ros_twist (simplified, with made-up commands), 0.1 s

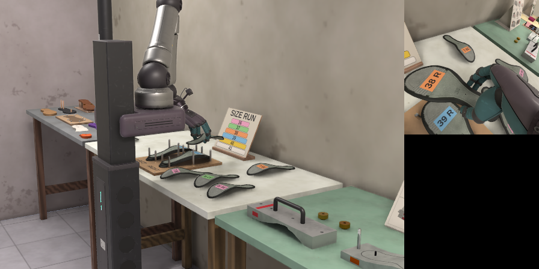R 323 112 123, 27 9 -96, 37 -93 2, 42, tips 15 17 124, 24 75 125, 6 72 125, -10 43 55, -22 41 51. Base. Camera -782 -1775 601, 50 84 -21, 86 -51 0

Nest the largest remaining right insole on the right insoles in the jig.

twist: {linear: {x: -0.140, y: 0.084, z: -0.012}, angular: {x: 0.02, y: 0.01, z: -0.65}}
gripper: {position: 0.027}
thumb: {thumb_x: 0.000, thumb_y: 0.000, thumb_z: 0.000}
index: {index_x: 0.000, index_y: 0.000, index_z: 0.000}
middle: {middle_x: 0.000, middle_y: 0.000, middle_z: 0.000}
ring: {ring_x: 0.000, ring_y: 0.000, ring_z: 0.000}
little: {little_x: 0.000, little_y: 0.000, little_z: 0.000}
cmd_vel: {linear: {x: 0.000, y: 0.000}, angular: {z: 0.00}}
